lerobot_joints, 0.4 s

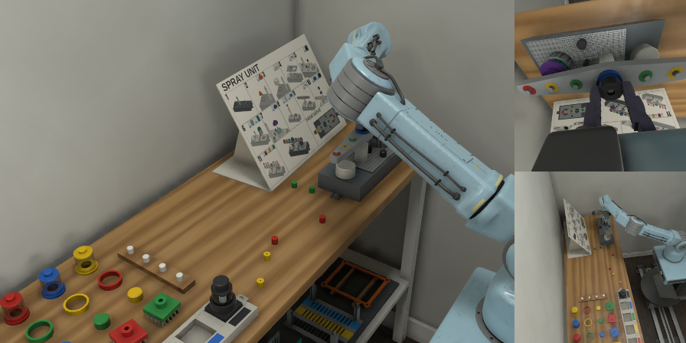R joints -3 61 -75 80 28 99 73, 558 -316 160, -1 0 -100, -10 100 0, 29. Torso joints 481. Base. Camera -19 835 807, 53 -66 -53, -79 -61 -4
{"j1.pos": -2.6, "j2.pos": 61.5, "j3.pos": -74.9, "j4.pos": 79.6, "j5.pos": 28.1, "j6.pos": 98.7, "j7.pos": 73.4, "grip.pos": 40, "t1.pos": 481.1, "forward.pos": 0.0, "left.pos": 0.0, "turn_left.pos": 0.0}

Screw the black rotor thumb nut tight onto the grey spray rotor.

{"j1.pos": -5.4, "j2.pos": 69.3, "j3.pos": -88.7, "j4.pos": 83.4, "j5.pos": 33.6, "j6.pos": 111.3, "j7.pos": 113.4, "grip.pos": 2, "t1.pos": 480.5, "forward.pos": 0.0, "left.pos": 0.0, "turn_left.pos": 0.0}
